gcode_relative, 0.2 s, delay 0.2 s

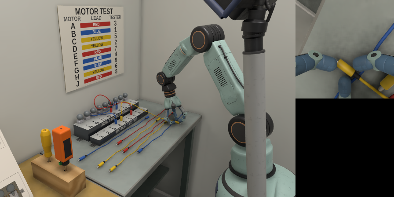R 335 -191 7, -34 0 -94, 94 3 -34, 24, tips 0 -20 132, 17 10 133, -17 10 132. Base. Camera -106 853 587, 48 -79 -37, -85 -53 3

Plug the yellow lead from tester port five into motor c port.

G91 G1 X0.0 Y0.0 Z0.0 A0.0 B0.0 C0.0 S24.4
